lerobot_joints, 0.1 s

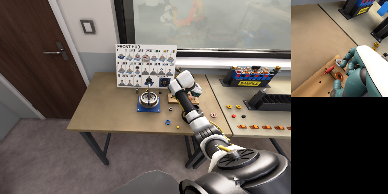R joints 22 31 76 -8 -91 90, 457 -566 52, 13 -1 -99, -14 -99 0, 18, tips 17 24 106, 17 69 107, 6 44 74, -10 40 66, -21 39 60. Torso joints 400. Base. Head -27 46. Camera 68 -42 653, 61 -31 -73, -45 -89 0
{"j1.pos": 21.6, "j2.pos": 31.1, "j3.pos": 76.1, "j4.pos": -7.8, "j5.pos": -91.3, "j6.pos": 89.9, "grip.pos": 18, "thumb_x.pos": 16.6, "thumb_y.pos": 24.0, "thumb_z.pos": 106.4, "index_x.pos": 17.1, "index_y.pos": 69.3, "index_z.pos": 107.4, "middle_x.pos": 5.8, "middle_y.pos": 43.7, "middle_z.pos": 74.4, "ring_x.pos": -9.7, "ring_y.pos": 40.1, "ring_z.pos": 65.7, "little_x.pos": -20.8, "little_y.pos": 38.8, "little_z.pos": 59.6, "t1.pos": 399.9, "forward.pos": 0.0, "left.pos": 0.0, "turn_left.pos": 0.0, "pan.pos": -27.0, "tilt.pos": 46.1}

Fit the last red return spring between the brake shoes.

{"j1.pos": 28.2, "j2.pos": 27.9, "j3.pos": 67.4, "j4.pos": -13.6, "j5.pos": -96.0, "j6.pos": 99.1, "grip.pos": 18, "thumb_x.pos": 16.8, "thumb_y.pos": 24.3, "thumb_z.pos": 105.8, "index_x.pos": 16.9, "index_y.pos": 69.8, "index_z.pos": 107.6, "middle_x.pos": 5.6, "middle_y.pos": 43.8, "middle_z.pos": 74.7, "ring_x.pos": -9.7, "ring_y.pos": 40.1, "ring_z.pos": 65.4, "little_x.pos": -20.8, "little_y.pos": 38.9, "little_z.pos": 59.6, "t1.pos": 399.9, "forward.pos": 0.0, "left.pos": -0.1, "turn_left.pos": 0.0, "pan.pos": -27.0, "tilt.pos": 46.1}
